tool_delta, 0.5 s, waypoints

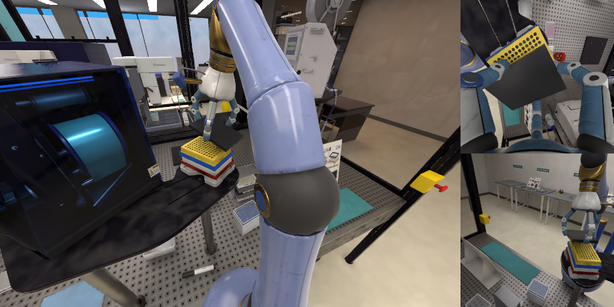R -56 178 408, -25 96 16, 8 -14 99, 90, tips 0 -58 146, 40 21 146, -49 27 146. Base. Camera 765, 0 57 83, 100 0 0

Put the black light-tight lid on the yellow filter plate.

R510494508500499499484t499514500i497499499m515484498 B500500500
